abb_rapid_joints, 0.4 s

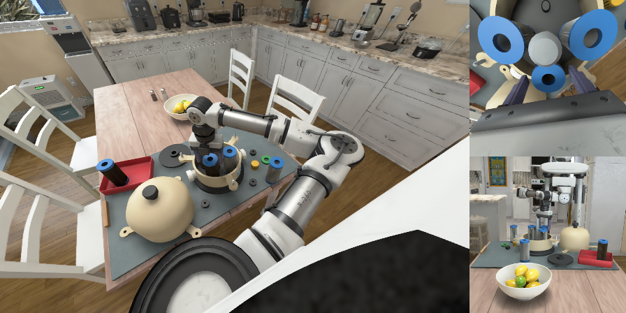R joints 78 96 -85 120 97 -91 -105, 641 -129 173, 1 -1 -100, -54 -84 0, 79. Torso joints 624. Base. Head -27 49. Camera 239 -35 653, 58 -30 -75, -45 -89 0
MoveAbsJ [78.1,95.9,-85.3,119.9,96.9,-90.9,-104.9], vmax, fine, tool0;
g_MoveTo 79.2;
Set_torso [624.3];
Set_base [0.0,0.0,0.0];
Set_head [-27.0,49.0];

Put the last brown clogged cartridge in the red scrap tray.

MoveAbsJ [78.2,95.6,-85.7,120.0,96.4,-90.7,-104.9], vmax, fine, tool0;
g_MoveTo 52.2;
Set_head [-26.9,49.0];
